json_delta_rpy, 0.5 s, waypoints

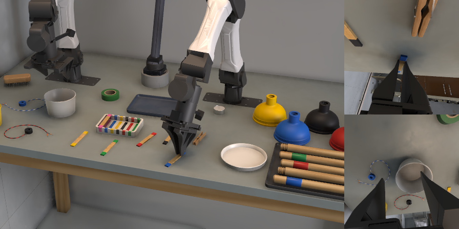R 266 -249 115, -5 -1 -100, 1 100 -1, 75. L 454 225 14, 48 -15 -87, 30 95 0, 11. Camera 1811 597 890, -85 -25 -47, -28 96 0

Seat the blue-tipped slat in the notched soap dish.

{"right": {"position": {"x": 0.1, "y": 0.2, "z": 0.2}}, "left": {"position": {"x": -4.5, "y": -12.0, "z": 17.5}, "rotation": {"roll": 0.0, "pitch": 0.1, "yaw": 0.7}, "grip": 0.11}}
